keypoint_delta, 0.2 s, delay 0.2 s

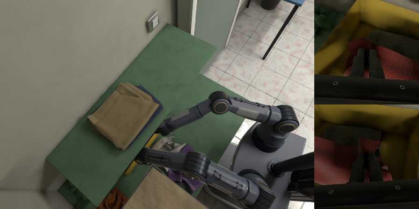R -244 1175 368, -79 57 22, 27 0 96, 7. L -337 1175 231, -78 57 25, 30 0 95, 8. Base. Camera 2070, -9 91 40, 100 10 0

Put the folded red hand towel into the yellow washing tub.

R488518502523527500522527492 L489517502521528490523528498 B500500500
